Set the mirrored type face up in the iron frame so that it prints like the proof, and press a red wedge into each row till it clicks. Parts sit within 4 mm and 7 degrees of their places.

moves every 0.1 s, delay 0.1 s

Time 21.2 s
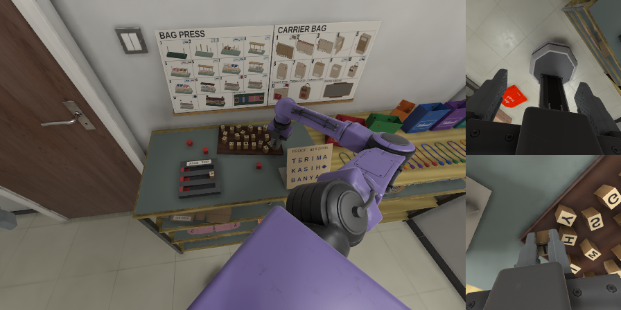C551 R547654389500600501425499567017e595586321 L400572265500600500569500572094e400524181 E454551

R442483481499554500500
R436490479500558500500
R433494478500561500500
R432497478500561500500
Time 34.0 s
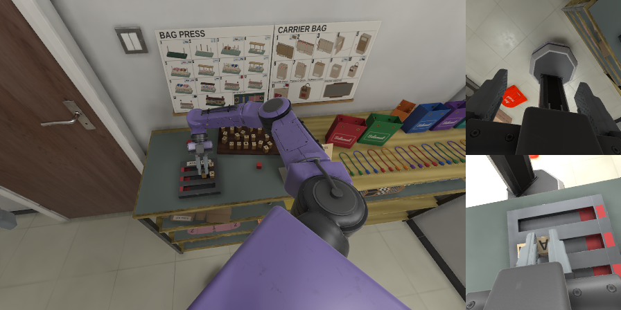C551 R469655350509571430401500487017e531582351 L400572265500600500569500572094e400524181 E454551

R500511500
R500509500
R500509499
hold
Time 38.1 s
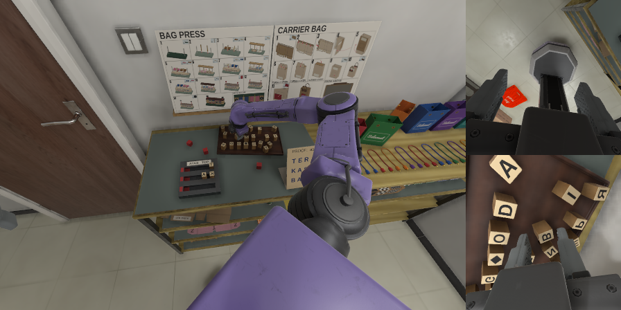C551 R505660413497593538451466580038e567574345 L400573265500600500569500572094e400524181 E454551

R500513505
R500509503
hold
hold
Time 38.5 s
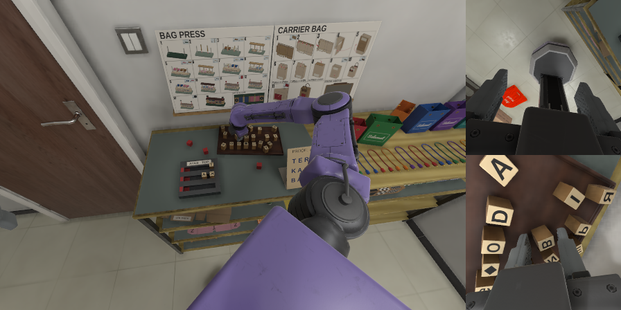C551 R505663414497593538451466580038e565574346 L400573265500600500569500572094e400524181 E454551

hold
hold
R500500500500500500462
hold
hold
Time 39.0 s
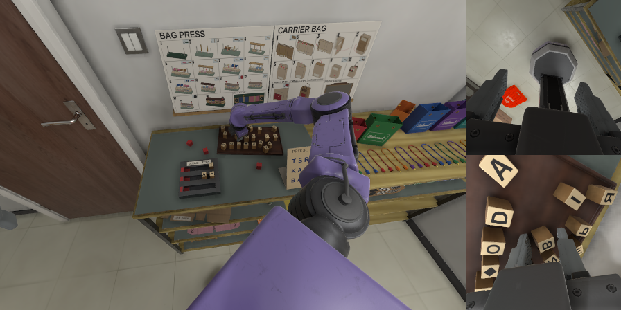C551 R505663414497593538451466580024e566574346 L400573265500600500569500572094e400524181 E454551

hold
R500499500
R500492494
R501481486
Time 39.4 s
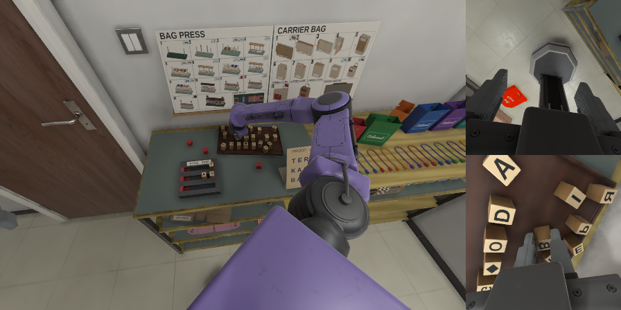C551 R505662414497593538451466580021e566574346 L400573265500600500569500572094e400524181 E454551

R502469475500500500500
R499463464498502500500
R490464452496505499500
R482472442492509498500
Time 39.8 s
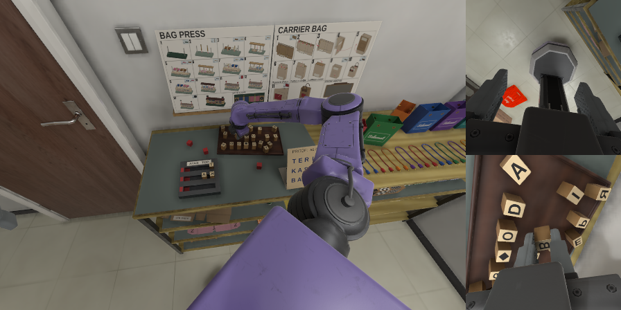C551 R505654406497593537451466580021e573573342 L400573265500600500569500572094e400524181 E454551

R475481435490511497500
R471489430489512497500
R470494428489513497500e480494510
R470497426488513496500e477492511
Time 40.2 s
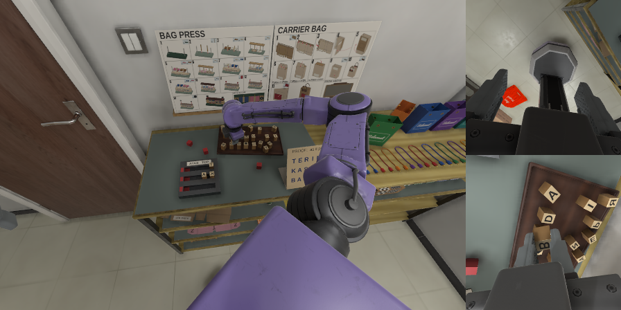C551 R498648387502596529460474588021e571571343 L400573265500600500569500572094e400524181 E454551

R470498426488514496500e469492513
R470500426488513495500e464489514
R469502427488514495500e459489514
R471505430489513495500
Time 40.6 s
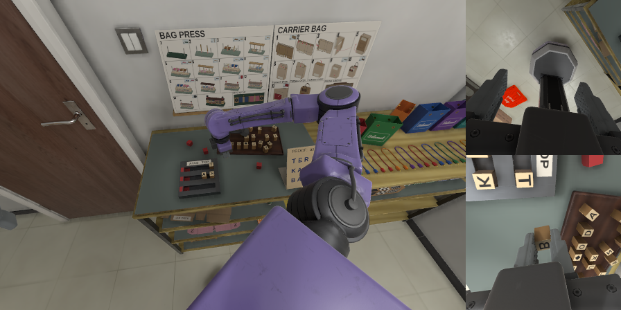C551 R489648366509598517472486595021e562568347 L400573265500600500569500572094e400523181 E454551

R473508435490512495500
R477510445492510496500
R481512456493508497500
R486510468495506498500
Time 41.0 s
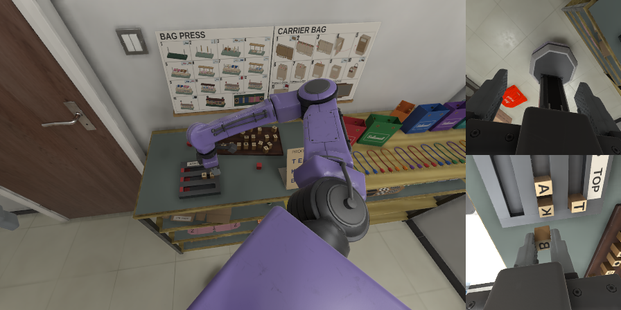C551 R481650347515599506483496599021e550566350 L400573265500600500569500572094e400524181 E454551

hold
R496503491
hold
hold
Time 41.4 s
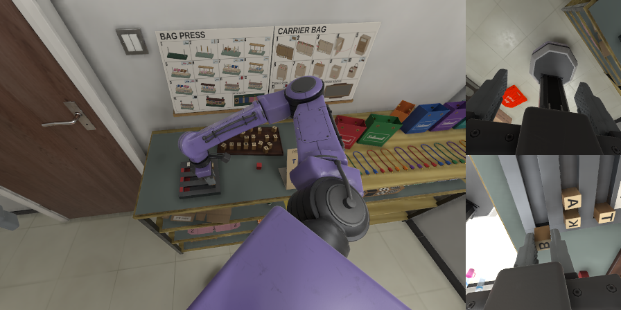C551 R478653341517599502487500599021e546566351 L400573265500600500569500572094e400524181 E454551

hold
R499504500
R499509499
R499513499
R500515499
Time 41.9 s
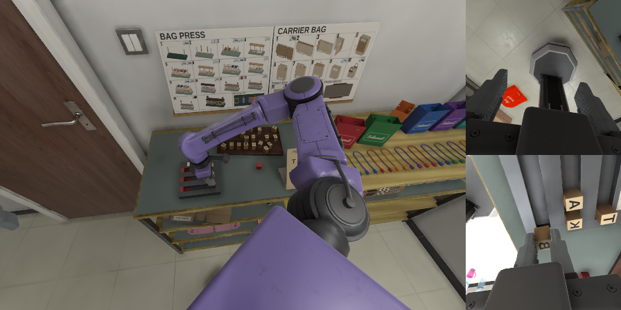C551 R478654341517599502487500599021e545567351 L400573265500600500569500572094e400524181 E454551

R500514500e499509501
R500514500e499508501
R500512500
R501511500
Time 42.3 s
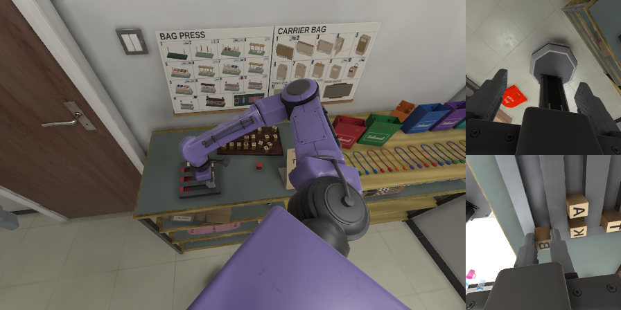C551 R478658341517599502487500599021e544569351 L400573265500600500569500572094e400524181 E454551

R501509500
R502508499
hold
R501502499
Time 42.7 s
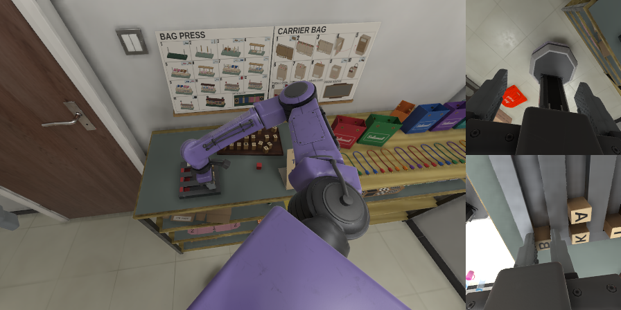C551 R478661341517599502487500599021e543570351 L400573265500600500569500572094e400524181 E454551

hold
hold
R501501499500500500510
R501501499500500500505
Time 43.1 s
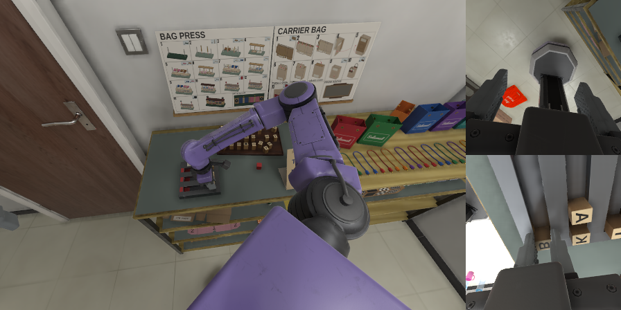C551 R478661341517599502487500599032e544570351 L400573265500600500569500572094e400524181 E454551

R500500500
hold
R500494501
R500485500
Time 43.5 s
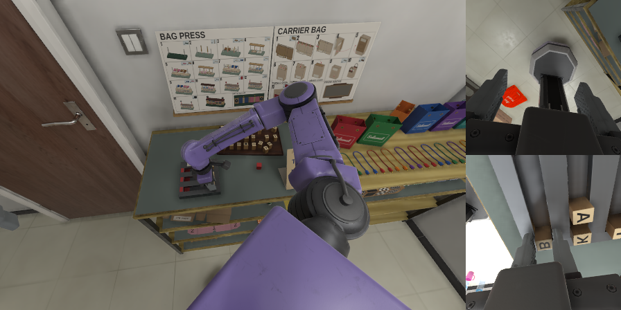C551 R478661341517599502487500599026e544570351 L400573265500600500569500572094e400524181 E454551

R502476508500503501500
R505471521501508502500
R509473539501514504500e529495495
R512481555502519505500e531501495
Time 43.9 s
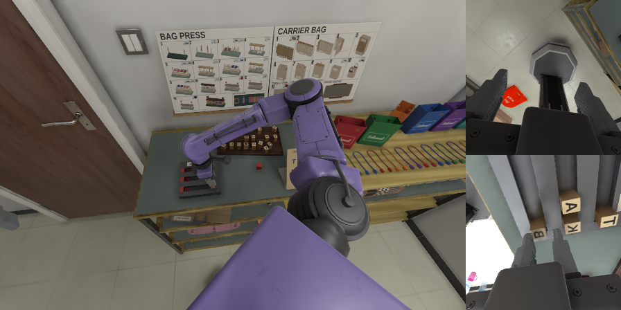C551 R479654346515599502493499600026e548567351 L400573265500600500569500572094e400524181 E454551

R514490567502522506500
R515498574502524507500
R516504577501524507500
R516508577501524507500
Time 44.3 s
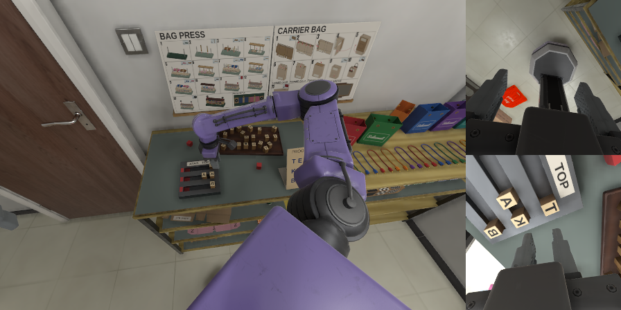C551 R483652366509600501517498599026e556568349 L400573265500600500569500572094e400524181 E454551

R515511574501523506500
R513513568501522506500e495511502
R511514559501519505500e490510503
R509514548501515504500e490511503
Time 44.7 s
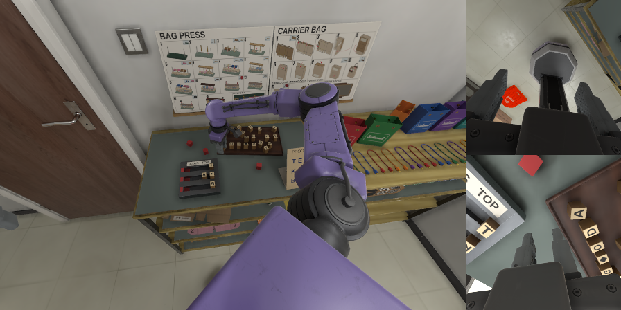C551 R488655387503600499539500592026e555570349 L400573265500600500569500572094e400524181 E454551

R506511535501511503500e491507502
hold
hold
R500501503
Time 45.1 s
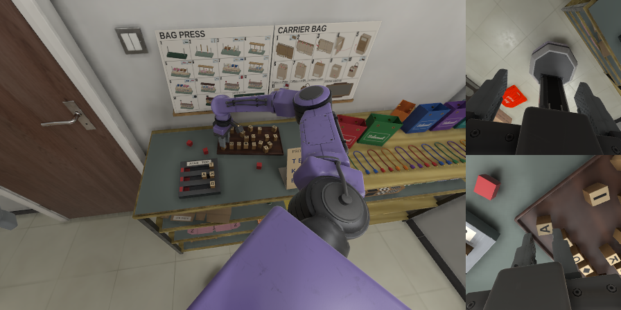C551 R489657396500600500548500588026e553572350 L400573265500600500569500572094e400524181 E454551

hold
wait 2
R498501500
R497502501
R497505501
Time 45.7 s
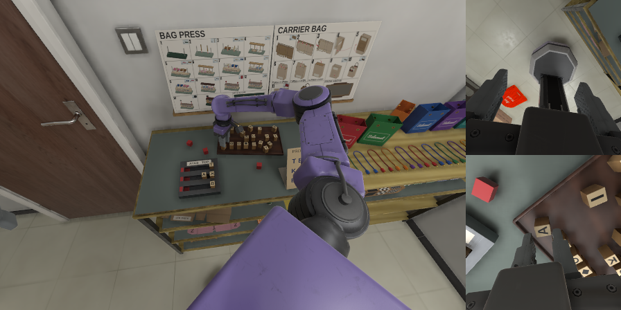C551 R489658396500600500548500588026e552572350 L400573265500600500569500572094e400524181 E454551

R498507501
R499511500
R500514500
R500514500
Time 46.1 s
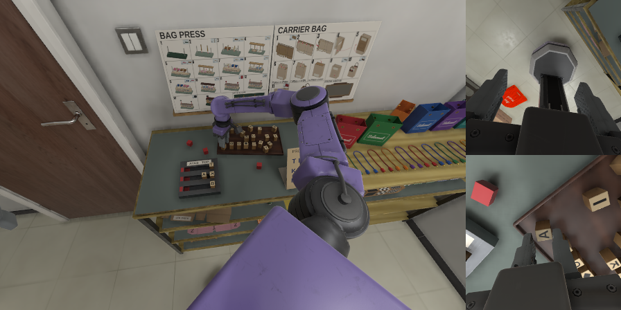C551 R489660396500600500548500588026e551573350 L400573265500600500569500572094e400524181 E454551

R500512500
R500508500
hold
hold
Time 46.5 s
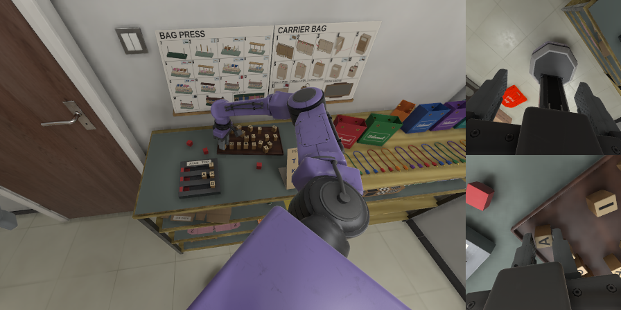C551 R489663396500600500548500588026e550574351 L400573265500600500569500572094e400524181 E454551

hold
hold
R500500500500500500474
hold
hold
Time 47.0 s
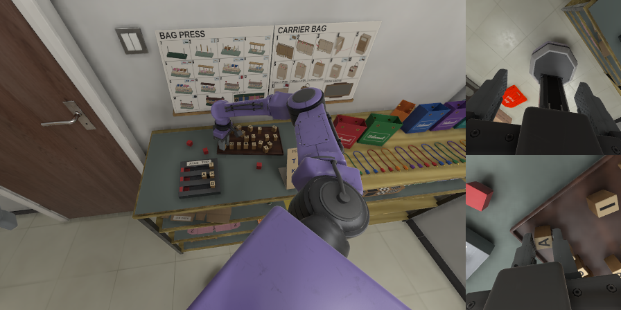C551 R489664396500600500548500588021e550574351 L400573265500600500569500572094e400524181 E454551

hold
R500495500
R500485500
R499475498500496500500
R498468494500489500500
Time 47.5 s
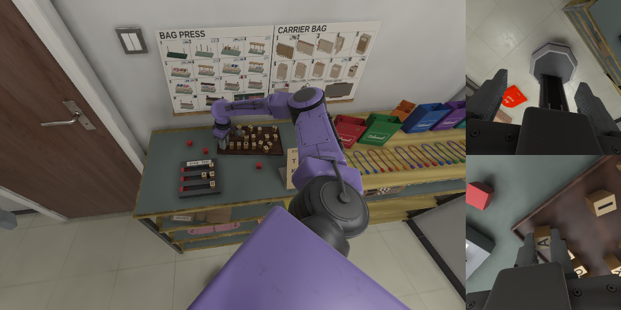C551 R489661396500600500547500588021e551573350 L400573265500600500569500572094e400524181 E454551

R496468487500476500500
R494473479500461500500
R493480473500449500500e514498497
R491486469500442500500e513501497
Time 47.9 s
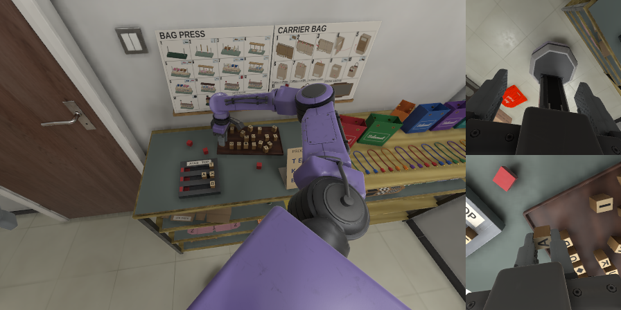C551 R487652391500600500517500598021e555570349 L400573265500600500569500572094e400524181 E454551

R491491468500439500500e512503497
R491493468500438500500e508502498
R491495468500438500500e505502499
R491496468499438500500e504502499
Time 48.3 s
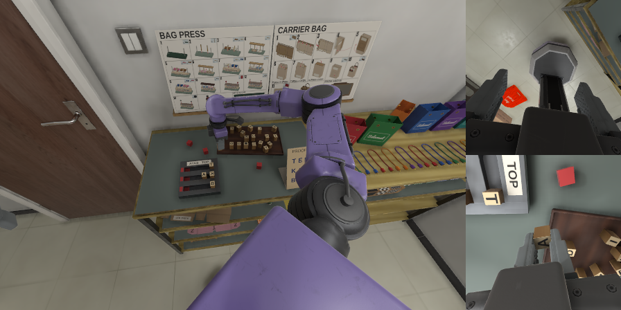C551 R484650382500600500455499590021e558570349 L400572265500600500569500572094e400524181 E454551

R490497468500438500500e504502499
R491497468500438500500e503502499
R491498467500437500500e500501500
R491498467500437500500e501503500
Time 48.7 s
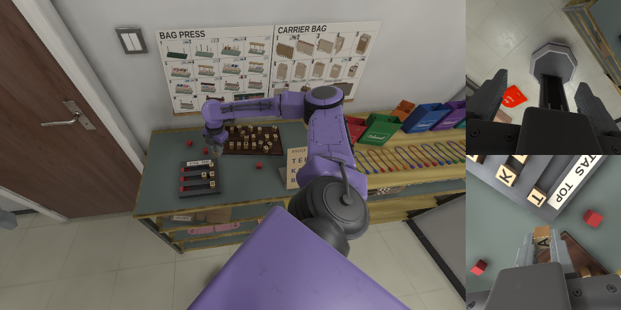C551 R482648372500600500411500545021e559571348 L400572265500600500569500572094e400524181 E454551

R490498467500437500500
R490499467500438500500
R490499468500438500500
R491500468500438500500
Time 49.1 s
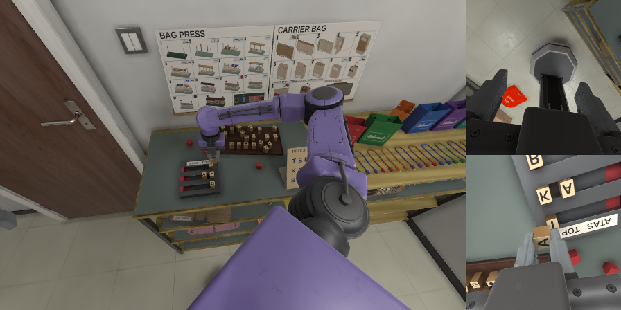C551 R478648362500600500402500482021e559571349 L400572265500600500569500572094e400524181 E454551

R491500468500438500500e494505502
R491501468499438500500
R491502467499437500500
R490504467499438500500
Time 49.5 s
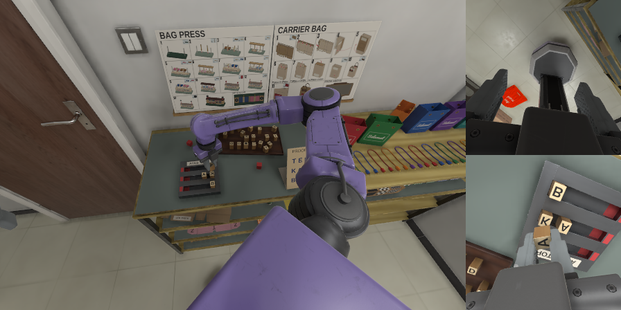C551 R476648353500600500432500426021e557573349 L400572265500600500569500572094e400524181 E454551

R491506469500440500500
R491508471500444500500
R493509475500451500500e491507502 Le500500501
R494510479500459500500e492507502
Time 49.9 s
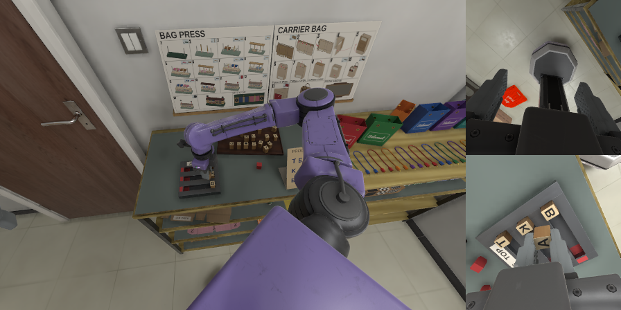C551 R473651344500600500486500401021e554573350 L400573265500600500569500572094e400524181 E454551

R496508485500470500500e495507501
hold
R499502495
hold
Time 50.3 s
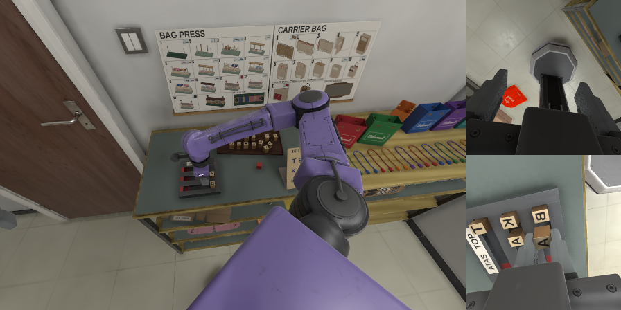C551 R472653340500600500512500401021e552575350 L400572265500600500569500572094e400524181 E454551

hold
R500500500
hold
R500503500
R500507501
R500512501
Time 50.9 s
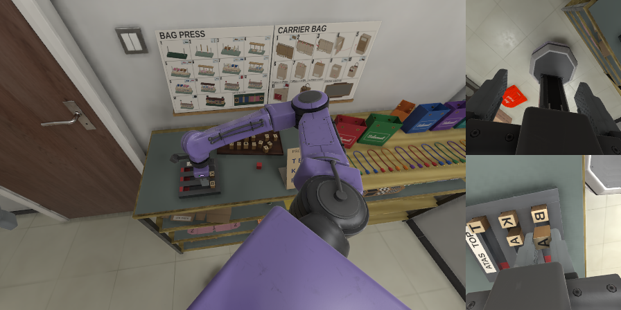C551 R472653340500600500512500401021e552575350 L400573265500600500569500572094e400524181 E454551

R500515501
R500515500500499500500
R500514500
R500512500
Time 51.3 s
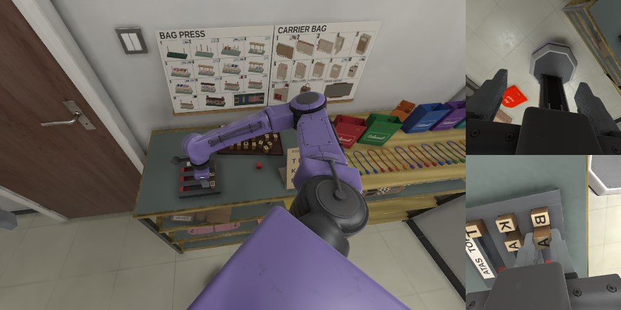C551 R472657340500600500512500401021e551577350 L400573265500600500569500572094e400524181 E454551

R501511500
R500510500
R500508500
R500506500
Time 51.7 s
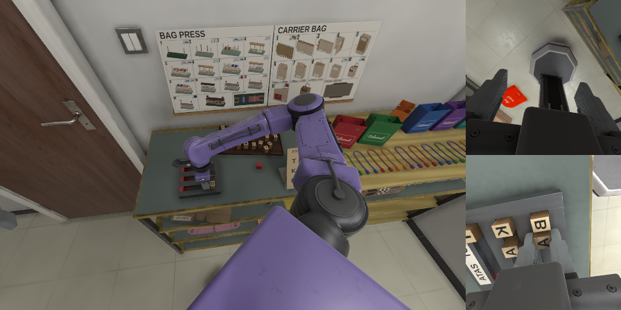C551 R472661340501600500513500401021e550578350 L400573265500600500569500572094e400524181 E454551

hold
hold
hold
R500501500500500500517
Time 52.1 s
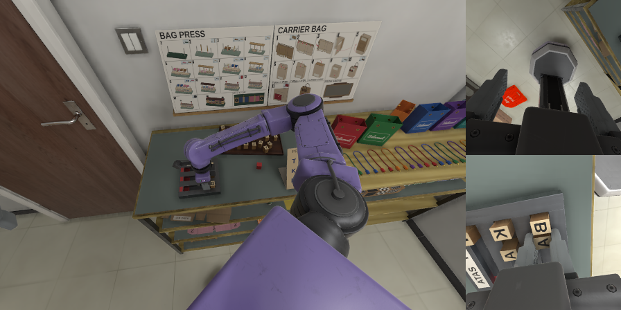C551 R472662341500600500513500401021e550578350 L400573265500600500569500572094e400524181 E454551

hold
hold
hold
R500494499
R500485499
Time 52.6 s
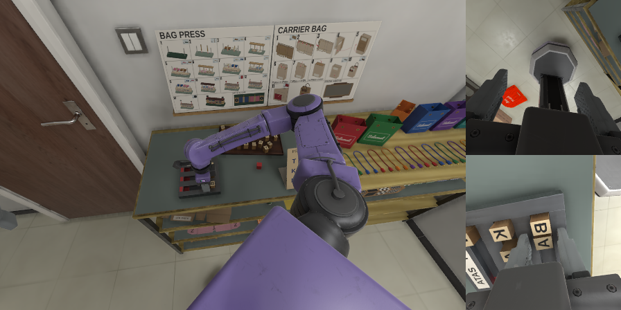C551 R472662340500600500513500401038e550578350 L400573265500600500569500572094e400524181 E454551

R502476503501508500500
R507471510502520501500
R513472519504535502500e522492495
R517475527505548504500
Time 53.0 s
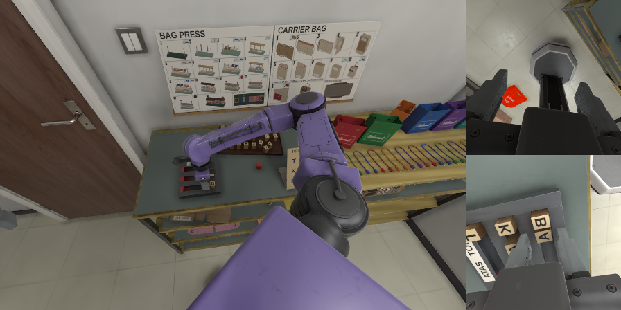C551 R473655342500600501503501400038e554575350 L400573265500600500569500572094e400524181 E454551

R520481534506556505500
R522487538507560506500
R522493540507561507500
R522496541507561509500
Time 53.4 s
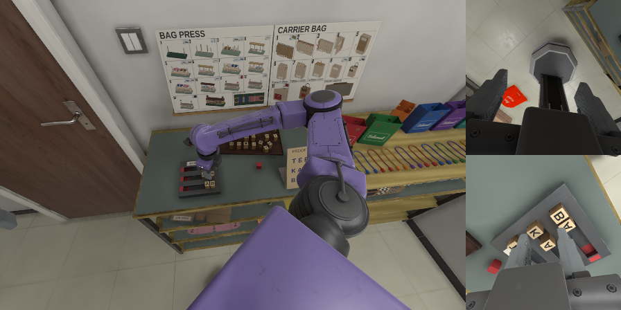C551 R479649351497600508449506414038e562573347 L400572265500600500569500572094e400524181 E454551

R522499542506561511500
R522500543506561512500
R522501544505561513500
R522501544505561514500
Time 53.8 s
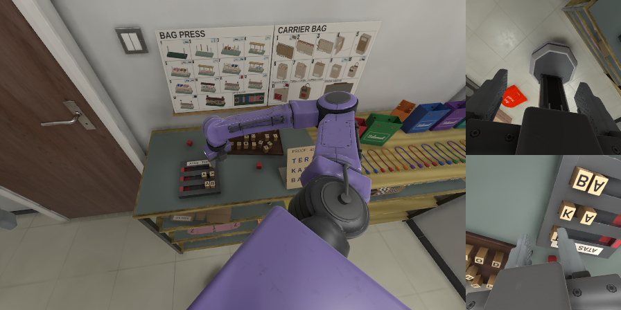C551 R485649364495598517408502461038e569573344 L400572265500600500569500572094e400524181 E454551

R523501544504561516500
R522502543504560517500
R523502544504560519500
R522502544504559520500
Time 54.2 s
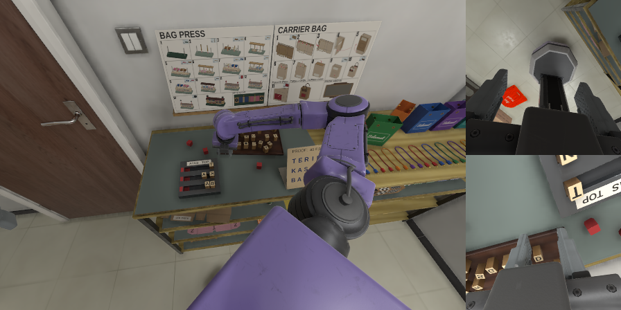C551 R492649377492596525403486522038e575574342 L400572265500600500569500572094e400524181 E454551

R523502544503559521500
R522502543503558523500
R523503543502558524500
R522503543502557525500
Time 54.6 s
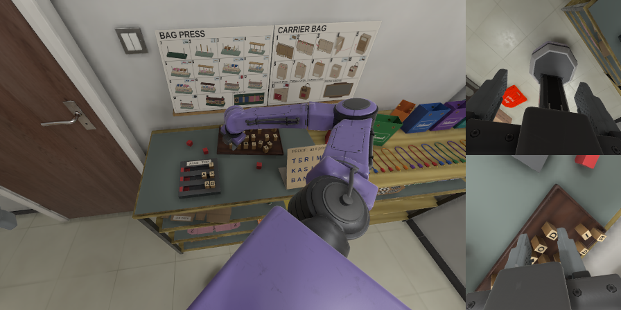C551 R499650390490593534439467572038e578575339 L400572265500600500569500572094e400524181 E454551

R522504543501556526500
R522505543501556527500
R521507543501553528500
R519509541501550527500
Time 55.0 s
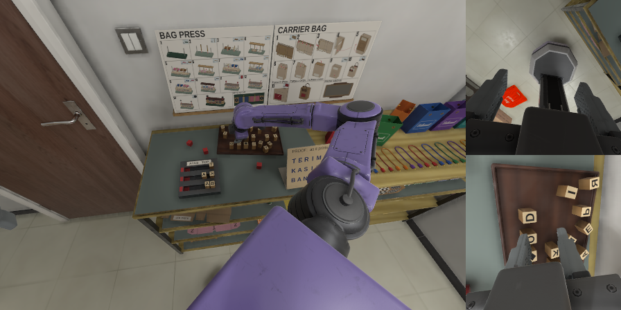C551 R505651403487590542498457590038e580575338 L400572265500600500569500572094e400524181 E454551

R517509537501543524500
R513509531500535521500
R510507523500525515500
R506504514500515510500
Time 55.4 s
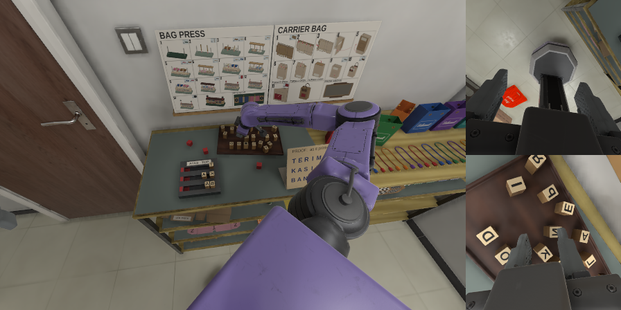C551 R510654414486586549548463580038e579575339 L400572265500600500569500572094e400524181 E454551

hold
hold
hold
hold
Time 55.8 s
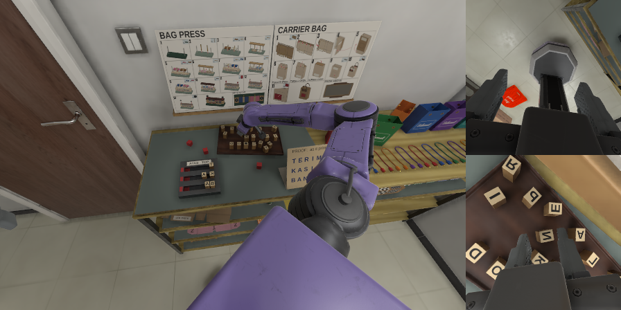C551 R511655417485585550557466575038e579576339 L400572265500600500569500572094e400524181 E454551

R499505502
R498510505
R497515508
R497517510
R497516510
